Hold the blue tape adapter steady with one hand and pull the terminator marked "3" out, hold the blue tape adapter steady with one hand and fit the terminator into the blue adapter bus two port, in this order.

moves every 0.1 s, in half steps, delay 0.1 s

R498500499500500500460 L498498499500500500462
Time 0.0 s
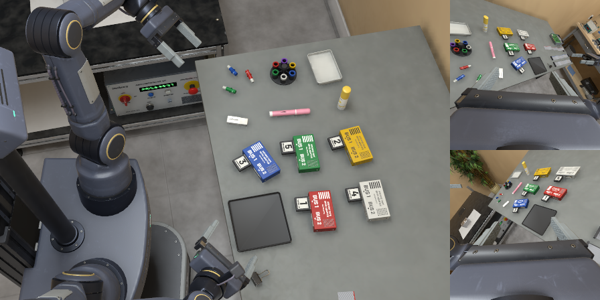C563 R497808344535551579572539443110e416731282 L470794464570549448468457416110e405728429

R498504514498502499460 L509506490503504499500
R494512538494504500460 L524520478508510501500
R492520565488506498500 L541534465513516500500
R492528584485508500460 L552544456517520499500
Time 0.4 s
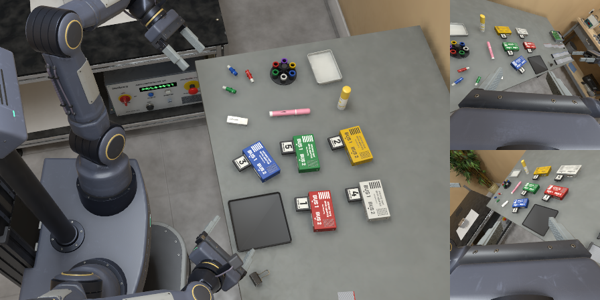C563 R497811352537554575571536439086e418731282 L475798460567552447462462416080e405728431

R491532594484510499468 L560550450519524500500
R491534594484510499500 L560552450521524500500
R491536596482510498500 L561554448521524500500
R494538592484510499500 L558554449519524500500
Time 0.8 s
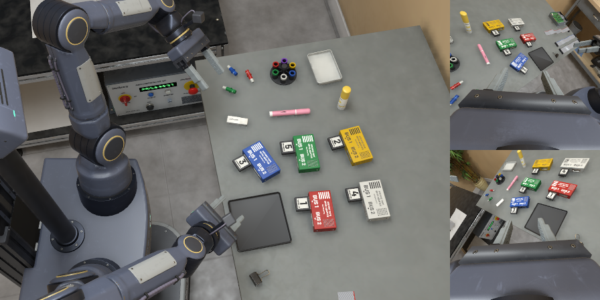C563 R495817369541562567567529432054e426732285 L486808450558558444449472418072e407729435

R494540592484510497500 L556558450519524500500
R494542591484510499500 L553558452519522500500
R494544592484510499500 L553560452521524500500
R496546591482510498500 L553562452521524498500
